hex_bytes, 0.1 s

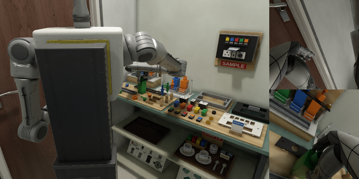R 59 500 1351, 0 100 0, 74 0 68, 46, tips 13 18 134, 26 80 136, 7 80 135, -11 43 71. L -530 171 876, -32 -90 -30, 94 -35 6, 104, tips 9 10 133, 25 -112 135, 6 -113 135, -11 -113 131. Base. Camera 612, 0 39 92, 100 0 0

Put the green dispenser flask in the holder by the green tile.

7FD8067C1800800800B9F81289A7DA7F97B97F27FA7BD7ED8008017ED800800800800800800000800800800800800800800800800800800800800800800
